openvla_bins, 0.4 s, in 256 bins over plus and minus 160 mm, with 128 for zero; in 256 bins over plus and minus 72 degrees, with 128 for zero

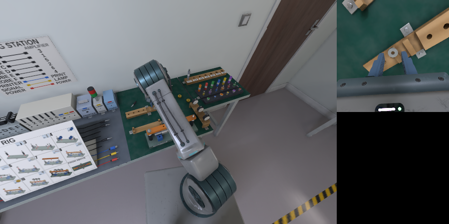R -96 -46 964, 0 62 78, -99 -12 9, 36. Base. Head -9 52. Camera 772, 0 -62 -78

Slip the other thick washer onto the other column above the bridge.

128 134 136 128 128 128 83 128 128 128 128 128
